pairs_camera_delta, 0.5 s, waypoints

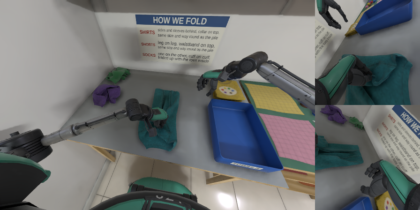R 238 -72 535, 2 64 77, -52 -65 55, 36, tips 15 22 125, 22 72 126, 4 72 126, -13 73 121, -28 75 109. L 16 109 551, 2 64 76, -85 41 -33, 0, tips 14 -39 125, 21 -50 126, 4 -48 126, -13 -47 122, -27 -49 109. Base. Head 9 43. Camera 522, -2 -65 -76

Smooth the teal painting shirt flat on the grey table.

R: position x=+0 y=+0 z=+0 grip=-1 thumb thumb_x=+0 thumb_y=+0 thumb_z=+0 index index_x=+0 index_y=+0 index_z=+0 middle middle_x=+0 middle_y=+0 middle_z=+0 little little_x=+0 little_y=+0 little_z=+0 | L: position x=-1 y=+5 z=+7 rotation rx=+0.0 ry=+0.0 rz=-0.1 thumb thumb_x=+5 thumb_y=-35 thumb_z=-18 index index_x=-2 index_y=+21 index_z=-10 middle middle_x=+1 middle_y=+10 middle_z=-5 ring ring_x=+0 ring_y=-1 ring_z=+0 little little_x=+0 little_y=+0 little_z=+0 | base forward=+0 left=+0 turn_left=+0.0 | head pan=-0.1 tilt=+0.0
